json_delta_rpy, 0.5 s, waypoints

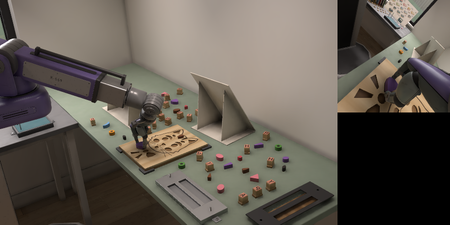R 442 -201 40, 1 0 -100, -21 98 0, 16, tips 15 19 122, 15 68 123, 7 32 74, -8 29 67, -17 31 60. Base. Camera -75 -1682 883, 37 83 -42, 89 -44 -9

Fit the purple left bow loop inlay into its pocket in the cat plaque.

{"arm": {"position": {"x": 0.8, "y": 0.6, "z": -2.6}, "rotation": {"roll": 0.3, "pitch": 0.4, "yaw": -0.5}, "grip": 0.03, "thumb": {"thumb_x": 0.6, "thumb_y": 2.6, "thumb_z": -0.4}, "index": {"index_x": 0.0, "index_y": -2.5, "index_z": 0.0}, "middle": {"middle_x": -1.0, "middle_y": 2.0, "middle_z": 8.7}, "ring": {"ring_x": -0.9, "ring_y": 0.9, "ring_z": 6.1}, "little": {"little_x": 0.1, "little_y": 0.7, "little_z": 7.5}}, "base": {"forward": 0.2, "left": -0.1, "turn_left": 0.0}}
